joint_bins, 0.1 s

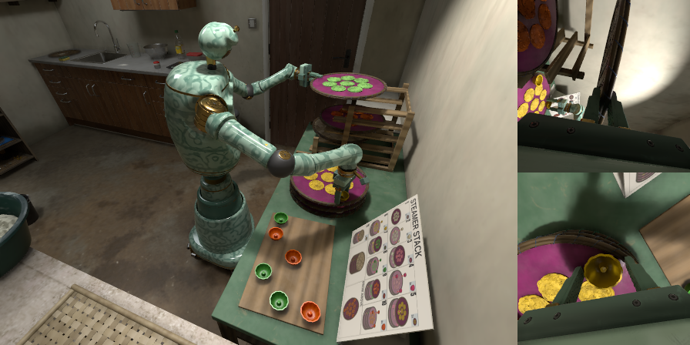R joints 73 42 -74 68 -138 99 -140, 574 -349 97, 2 -3 -100, -72 -69 1, 70. L joints 41 44 -14 99 119 -48 57, 603 231 399, 63 -77 2, -2 1 100, 14. Torso joints 326. Base. Camera 193 -1078 837, 4 78 -62, 100 -8 -4

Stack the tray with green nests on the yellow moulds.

130 129 127 130 128 131 128 162 127 129 128 130 130 127 128 0 128 128 128 128
